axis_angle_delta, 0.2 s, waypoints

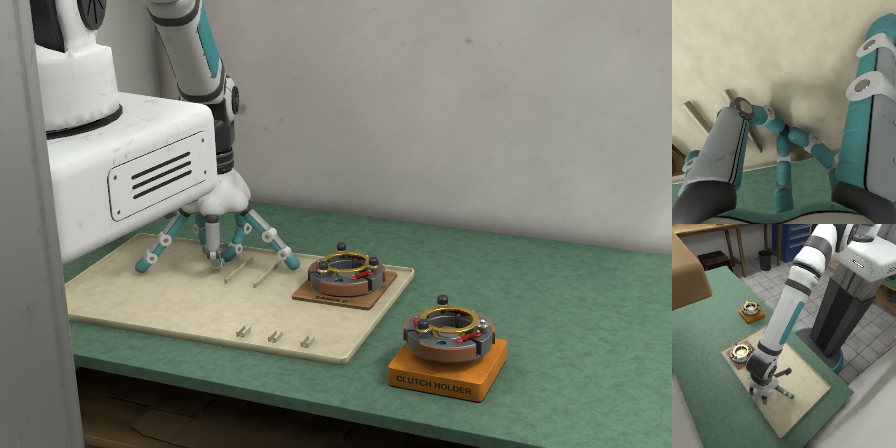R 652 289 5, 0 0 -100, 87 50 0, 10, tips 0 -13 134, 110 -36 131, 8 11 134, -8 10 134, -112 -37 129. Base. Camera -559 -677 667, 79 49 -37, 52 -85 -2

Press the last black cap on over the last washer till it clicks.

position: 0.0 0.0 -0.1; rotation: 0.62 -0.79 -0.03 0.1; gripper: 0.0; thumb: 0.0 0.7 -0.7; index: -0.1 0.1 0.1; middle: -0.4 -0.6 -0.7; ring: 0.4 -0.6 -0.7; little: 0.5 0.2 0.4
